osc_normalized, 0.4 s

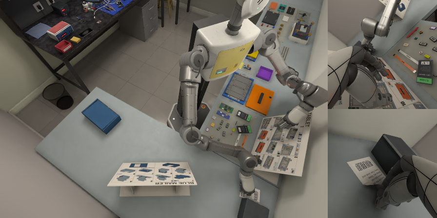R 742 -160 6, 10 -3 -99, 94 -31 10, 0, tips 19 46 123, 19 60 124, 7 47 70, -11 45 62. L 521 181 203, -2 1 -100, -37 93 1, 38, tips 14 -24 134, 26 -77 136, 7 -77 135, -11 -43 72. Base. Camera 594 -622 1092, -44 20 -87, 41 91 0

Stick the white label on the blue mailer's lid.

[0.009, 0.004, 0.031, -0.005, -0.024, 0.053, 1.00, 0.000, -0.002, 0.001, 0.000, 0.000, 0.000, 0.000, 0.006, -0.006, 0.000, 0.000, 0.000, 0.000, 0.000, 0.000, 0.000, 0.000, 0.000, 0.26, 0.000, 0.000, 0.000, 0.000, 0.000, 0.000, 0.000, 0.000, 0.000, 0.000, 0.000, 0.000, 0.000, 0.000, 0.000]
